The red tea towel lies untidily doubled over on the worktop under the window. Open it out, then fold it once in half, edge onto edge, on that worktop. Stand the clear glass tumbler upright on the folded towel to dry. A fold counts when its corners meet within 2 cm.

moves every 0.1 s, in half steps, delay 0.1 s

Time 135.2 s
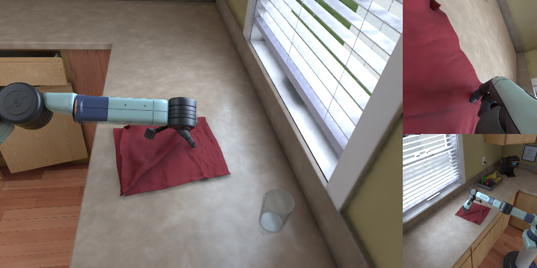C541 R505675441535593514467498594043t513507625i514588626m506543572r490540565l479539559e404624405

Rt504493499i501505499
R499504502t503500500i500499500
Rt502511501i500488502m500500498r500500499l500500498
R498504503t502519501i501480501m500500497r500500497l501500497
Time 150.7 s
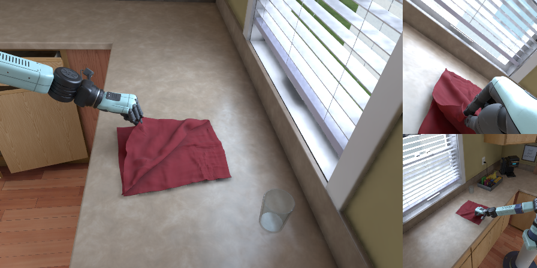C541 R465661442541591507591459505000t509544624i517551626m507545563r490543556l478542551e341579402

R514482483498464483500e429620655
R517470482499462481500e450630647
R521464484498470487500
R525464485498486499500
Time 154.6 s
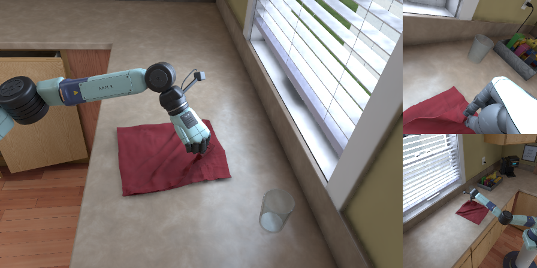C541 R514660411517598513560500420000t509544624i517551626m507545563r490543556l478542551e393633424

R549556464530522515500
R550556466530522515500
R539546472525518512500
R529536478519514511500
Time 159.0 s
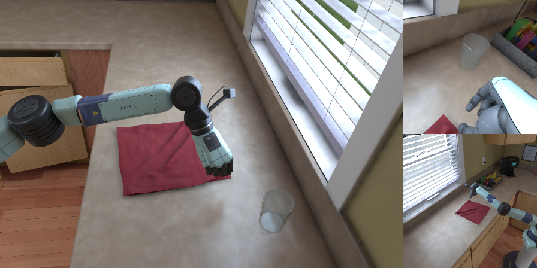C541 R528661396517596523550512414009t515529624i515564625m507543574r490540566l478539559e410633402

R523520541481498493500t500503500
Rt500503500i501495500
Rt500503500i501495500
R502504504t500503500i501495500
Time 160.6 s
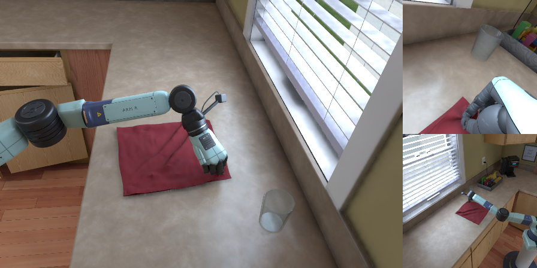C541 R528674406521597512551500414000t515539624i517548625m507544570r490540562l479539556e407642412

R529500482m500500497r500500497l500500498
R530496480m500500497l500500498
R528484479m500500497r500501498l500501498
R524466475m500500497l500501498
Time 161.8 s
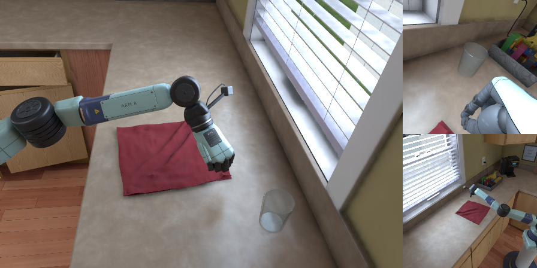C541 R529660395521597512551500414000t515540624i522548625m507545563r490542556l478542551e409635405

R498500499m500500501r500500501l500499501
Rt501502499i500498499m500499503r500499503l501499503
Rm500498504l501499503
Rt501502499m500499503
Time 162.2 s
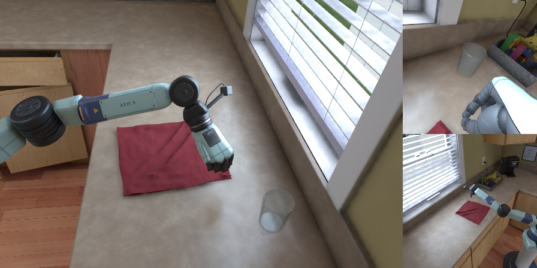C541 R529660395521597512551500414000t514539624i518550625m507545563r490543557l478541552e409635405

Rt501497501i500505501m500499506r500500501
Rt500480503i500523504m499498521r500500502l501500501
Rt499468503i503543502m498520548r500499504l501499502
Rt500454499i505547499m499555553r500499505l501498503
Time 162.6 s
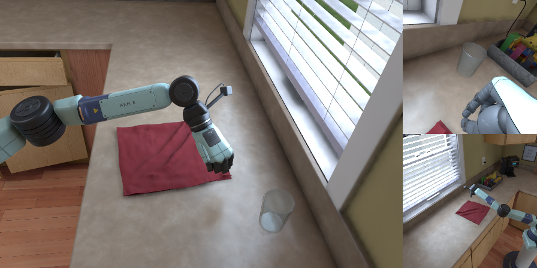C541 R529660395521597512551500414000t515535625i518556626m506542572r490542559l479541553e409635405

Rt501465497i506533496m501557537r500500504l501498503
Ri504518496r500500502l500499503
Rt501492498m501518500r500500502
Rm500510499
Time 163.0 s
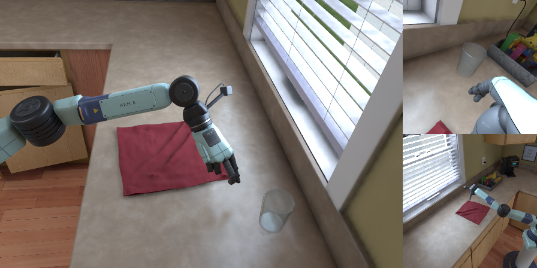C541 R529660395521597512551500414094t515490624i523602626m506596626r490541564l479539557e409635405

R503498499500498500500m500507500l500500501
R508488493497492498500r500499501l500500501
R515472486493484496500
R523454476488474493500
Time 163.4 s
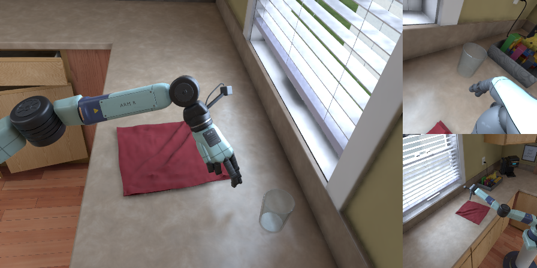C541 R529659395521597512552500414096t515488623i524606624m506606625r490541565l479539559e409635405

R530440469483466493500
R534430464482460492500
R537428459480458491500
R541432457481456489500
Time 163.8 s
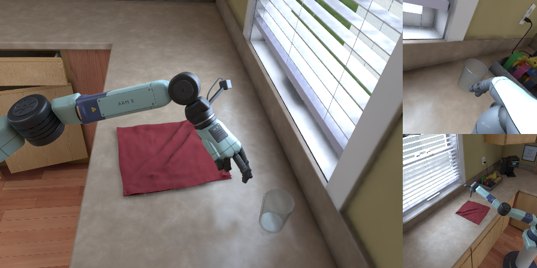C541 R533651390522597508564491424096t515488623i524606624m506606626r490540566l479539559e410632402

R544440452480458486500
R551458444481458485500
R556472440482458480500
R561486431483460478500
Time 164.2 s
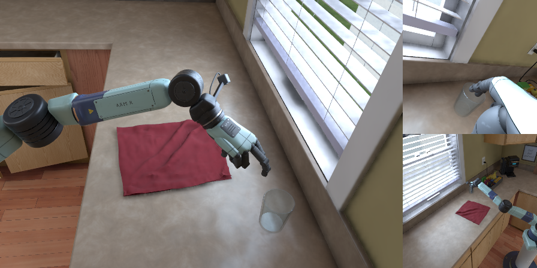C541 R540642383527596504579480442096t515488623i524606624m506606626r490540566l479539559e411628396

R563494430482460476500
R563500430484462477500
R560500433484464477500
R551502444486470480500
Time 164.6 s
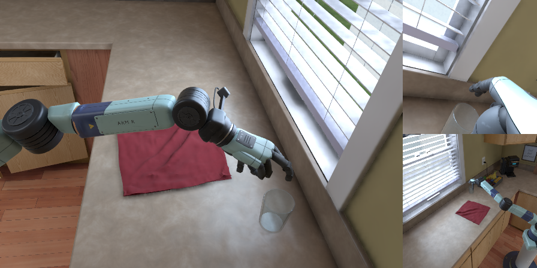C541 R550640373537593502587466464096t515488623i524606624m506606626r490540566l479539559e414627389

R539500456490476485500
R525500473
hold
hold
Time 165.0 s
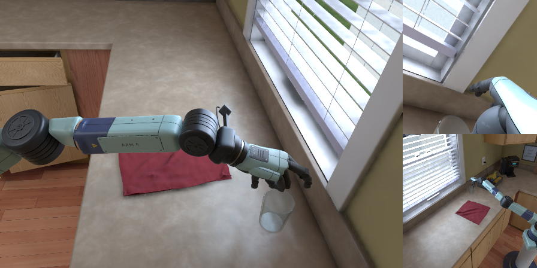C541 R558640365545589502588457479096t515488623i524606624m506606626r490540566l479539559e417628381

R501500498498498499500
hold
hold
hold
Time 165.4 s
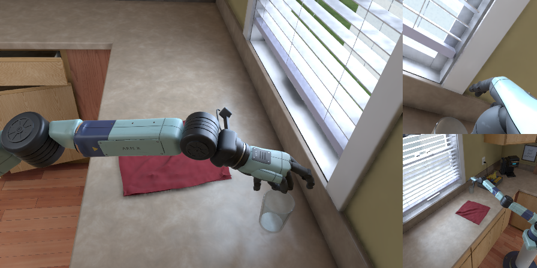C541 R558640364545589502587456480096t515488623i524606624m506606626r490540566l479539559e418628380

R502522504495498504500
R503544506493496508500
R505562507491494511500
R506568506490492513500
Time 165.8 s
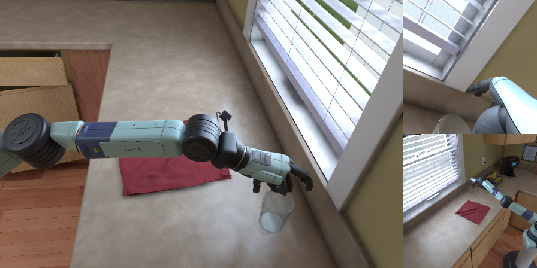C541 R558644365544590500589457482096t515488623i524606624m506606626r490540566l479539559e418629380

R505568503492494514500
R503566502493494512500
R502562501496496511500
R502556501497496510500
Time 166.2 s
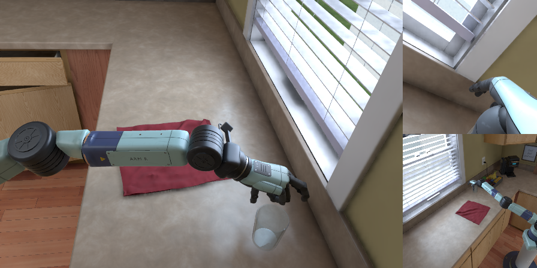C541 R559654366537593498592463487096t515488623i524606624m506606626r490540566l479539559e420633378

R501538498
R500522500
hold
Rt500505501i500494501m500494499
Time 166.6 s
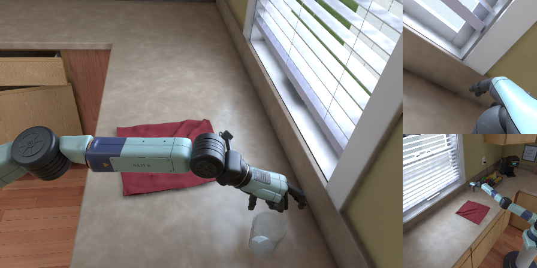C541 R559660365534594497593466489096t515488623i524606624m506606626r490540566l479539559e421636378

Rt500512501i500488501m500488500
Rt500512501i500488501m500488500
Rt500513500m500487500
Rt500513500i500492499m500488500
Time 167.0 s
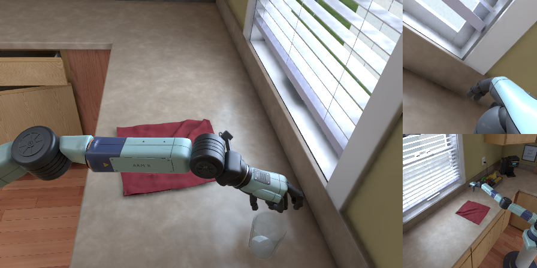C541 R559660365534594497593466489080t515499624i524593626m506595625r490540566l479539559e421636378

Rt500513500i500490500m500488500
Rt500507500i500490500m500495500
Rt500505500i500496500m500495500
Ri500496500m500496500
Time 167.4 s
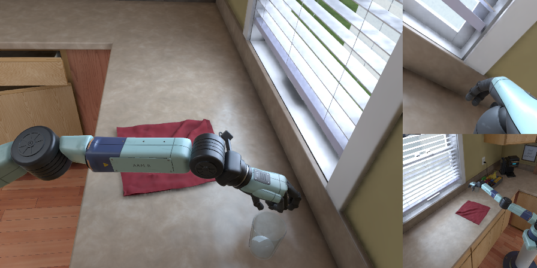C541 R559660365534594497593466489056t515512624i524583626m506583625r490540566l479539559e421636378

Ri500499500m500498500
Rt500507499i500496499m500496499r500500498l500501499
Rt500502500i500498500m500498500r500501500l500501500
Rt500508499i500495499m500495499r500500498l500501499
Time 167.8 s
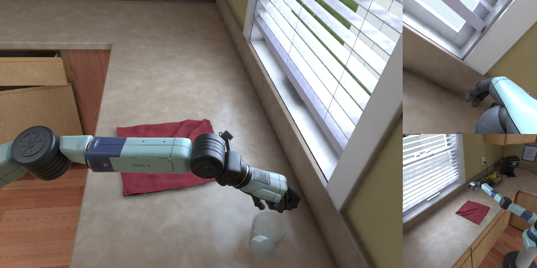C541 R559660365534594497593466489048t515516624i524580625m506579625r490540565l478539559e421636378

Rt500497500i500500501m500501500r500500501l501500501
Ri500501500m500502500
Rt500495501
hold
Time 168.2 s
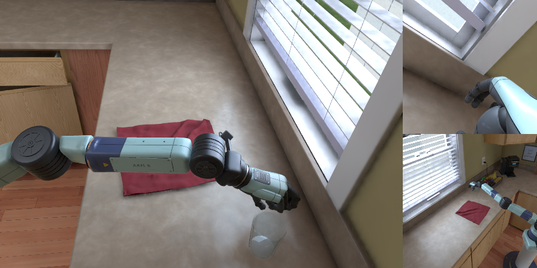C541 R559660365534594497593466489048t515516624i524579626m506579625r490540566l479539559e421636378

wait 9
R495482497503498499500t500489500i500511500m500512500
R490464494t500477499i500523500m500523500
R486444492504498498500t500475498i500524499m500525500
R483440490504498498500
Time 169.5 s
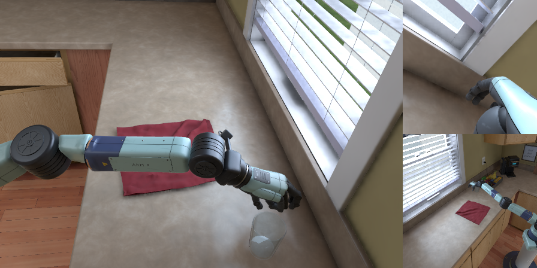C541 R558658365534594498593466489070t515505625i524590626m506590625r490540566l479539559e421635378

R480438484
R478444474503498502500
R479454460502500504500
R480466447501500505500
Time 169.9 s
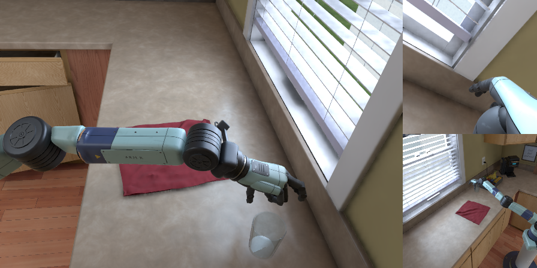C541 R555649363535594500593465490096t515488623i524605624m506606625r490540566l479539559e419629378

R480478440499500506500
R482486436498500508500
R483492442498500508500
R484492447
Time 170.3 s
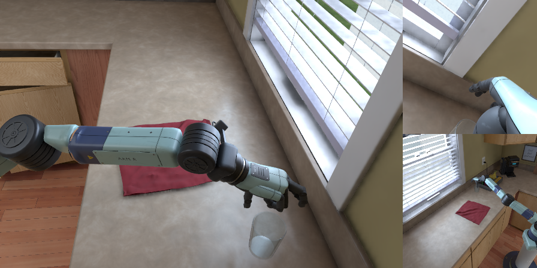C541 R552645354532595500594468490096t515488623i524605624m506606625r490540566l479539559e418625374

R489496463500500504500
hold
R499500490499500502500
hold
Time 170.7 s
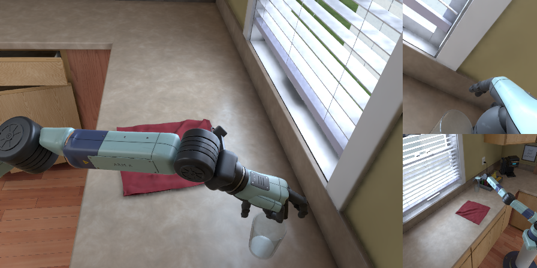C541 R550644348530596500595470490096t515488623i524605624m506606625r490540566l479539559e418624371

hold
hold
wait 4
R500516500501500503500
R500532500499502506500
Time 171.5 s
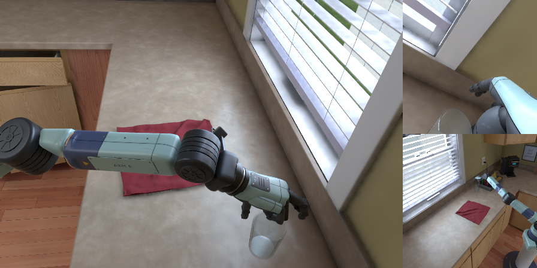C541 R550644347529596499595471490096t515488623i524605624m506606625r490540566l479539559e418624370

R502546501499502509500
R502552501498502511500
R503554499498500511500
R501556498498500511500
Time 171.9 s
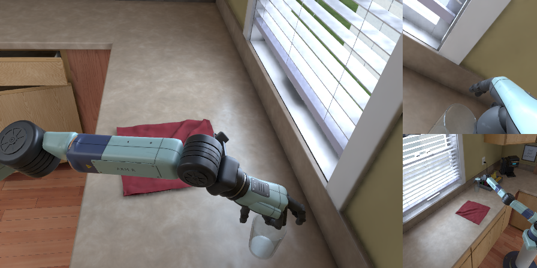C541 R550649347526597499596474489096t515488623i524605624m506606625r490540566l479539559e419627370

R501552498499500509500
R501546498499500509500
R500534500
R500518500
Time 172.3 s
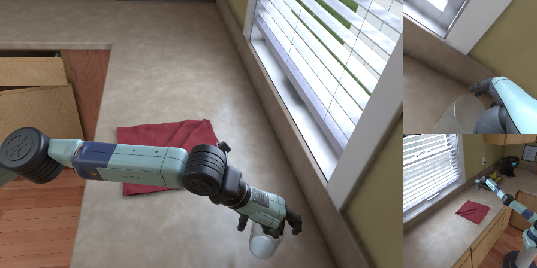C541 R550658347521598498597479489096t515488623i524605624m506606625r490540566l479539559e421630369

hold
Rt500511502i500495501m500493500
Rt500517501i500488501m500487500
Rt500516501i500487500m500487500
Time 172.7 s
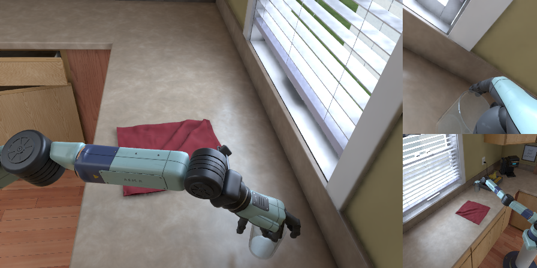C541 R550660347519598498598481489096t515489623i524604625m506605625r490540566l479539559e421631369

Rt500512500i500496500m500488500
Rt500512500i500506500m500488500
Rt500503500m500488500
Rt500506500i500495500m500499500
